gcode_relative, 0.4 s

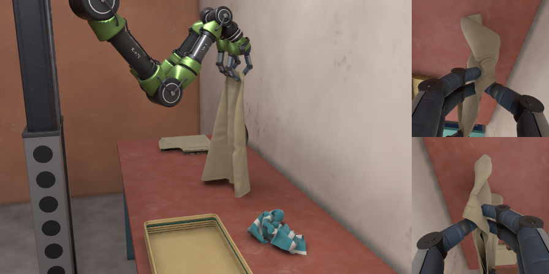R 608 -43 1308, 5 5 -100, -100 8 -4, 0, tips 0 -6 142, 12 8 145, -12 9 145. L 613 99 1309, 4 -6 -100, 99 12 4, 0, tips 0 6 142, 12 -8 145, -12 -8 145. Base. Camera 63 -1580 1539, 25 93 -28, 97 -26 0

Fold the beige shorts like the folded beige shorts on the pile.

T1 G91 G1 X-0.3 Y0.4 Z-10.8 A4.6 B-0.2 C-0.2 S0.0
T2 G91 G1 X0.0 Y0.0 Z0.0 A0.0 B0.0 C0.0 S0.1
